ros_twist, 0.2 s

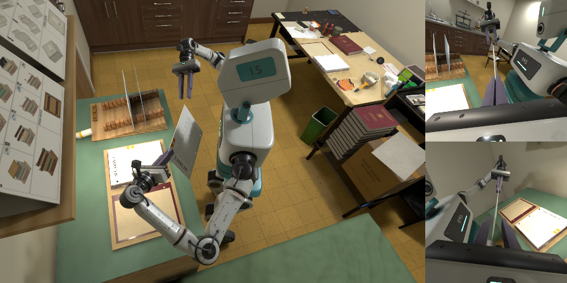R 327 -117 383, -8 89 -45, 87 -15 -46, 31. L 353 171 336, -32 -90 -30, -88 16 46, 2. Base. Camera 243 693 1151, -6 -59 -80, -99 -5 12

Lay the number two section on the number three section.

right_twist: {linear: {x: -0.014, y: 0.088, z: -0.035}, angular: {x: 0.00, y: 0.00, z: 0.00}}
right_gripper: {position: 0.031}
left_twist: {linear: {x: 0.000, y: 0.000, z: 0.000}, angular: {x: 0.00, y: 0.00, z: 0.00}}
left_gripper: {position: 0.000}
cmd_vel: {linear: {x: 0.000, y: 0.000}, angular: {z: 0.00}}
